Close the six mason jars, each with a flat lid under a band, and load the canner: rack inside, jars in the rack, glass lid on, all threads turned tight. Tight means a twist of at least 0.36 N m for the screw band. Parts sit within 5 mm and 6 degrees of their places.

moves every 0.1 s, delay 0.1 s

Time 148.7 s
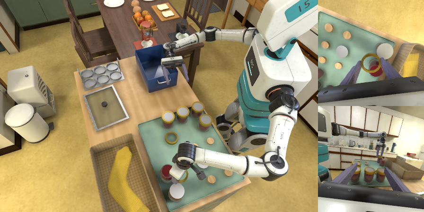C555 R530720445519509402402500481105e587705536 L525737319501600501436501423073e599675307

L490497463499476501500
L494499480498487501500
hold
hold
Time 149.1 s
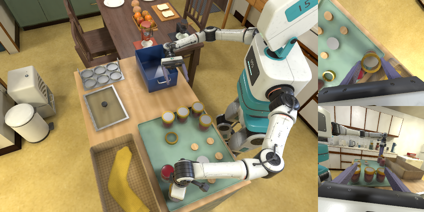C555 R530720445519509402402500481105e587705536 L521735302500600501470501404073e596674309

hold
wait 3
L500500501
hold
hold
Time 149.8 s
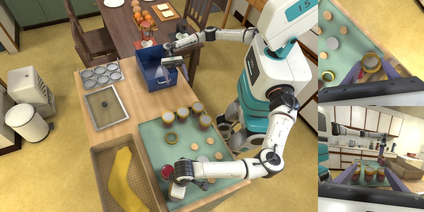C555 R530720445519509402402500481105e587705536 L521735302500600500470500405073e596674309

hold
L501507500
L502513500500501500500
L501513500500508500500
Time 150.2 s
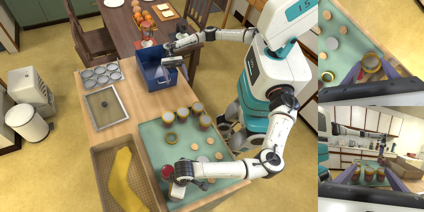C555 R530720445519509402402500481105e587705536 L521737302500600500470500405073e596674309

L500510500500517500500
L500507500500525500500
L500505500500530500500
L500504499500535500500
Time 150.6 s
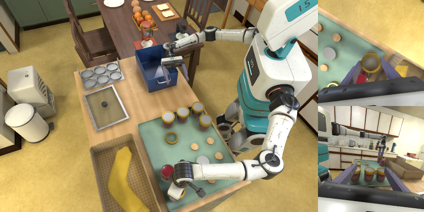C555 R530720445519509402402500481105e587705536 L521742302500600500443500418073e596676309

L500503499500539500500
L499503500500545500500
L499504500500550500500
L500504501500553500500
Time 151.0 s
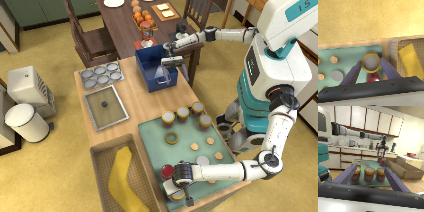C555 R530720445519509402402500481105e587705536 L521743302500600500405500468073e596677309

L500504500500554500500e501499500
L500505499500554500500e501499500
L500505499500554500500e501500500
L500505500500554500500e500500500
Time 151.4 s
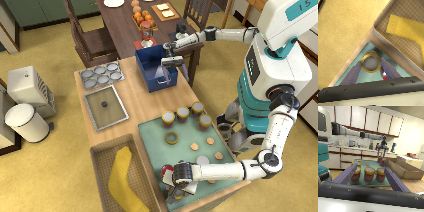C555 R530720445519509402402500481105e587704536 L521743302500600500412500547073e596677309

L500505500500554500500
L500505500500554500500
L500505500500554500500
L500505500500554500500
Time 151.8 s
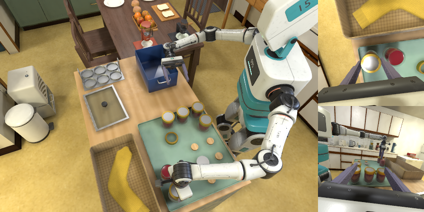C555 R530720445519509402402500481105e587705536 L521743303500600500474500596073e595677309

L500505500500554500500
L501505500500554500500
L501505500500554500500
L501505499500554500500
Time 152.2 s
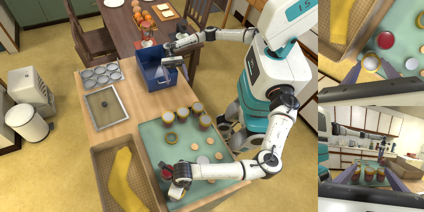C555 R530720445519509402402500481105e587705536 L521743303500600500553500585073e595677309

L501505499500554500500
L501505499500554500500e501499499
L501505499500554500500e501499499
L501505499500554500500e500498500
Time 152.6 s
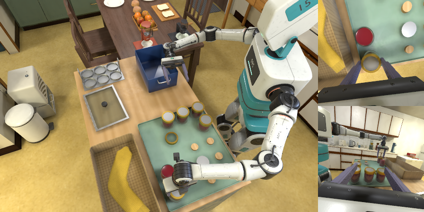C555 R530719445519509402402500481105e587704536 L521744303500600500598500519073e596677309

L501505499500550500500e501500499
L501504499500531500500
L501504499500511500500
hold
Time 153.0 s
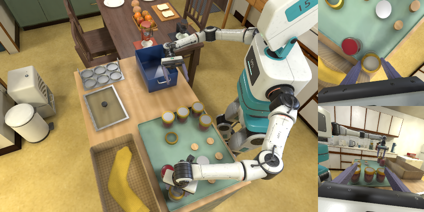C555 R530719445519509402402500481105e587705536 L521744303500600500593500462073e596677309

hold
L500491499500492500500
L500476499500483500500
L500455502500474500500
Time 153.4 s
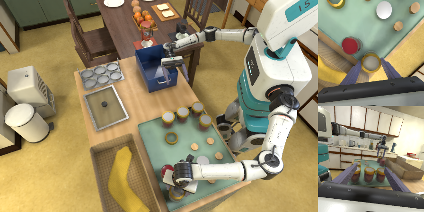C555 R530720445519509402402500481105e587705536 L521742302500600500595500469073e596677309

L502445507500468500500
L503447517500467501500
L506458529500468500500
L509471543500466500500
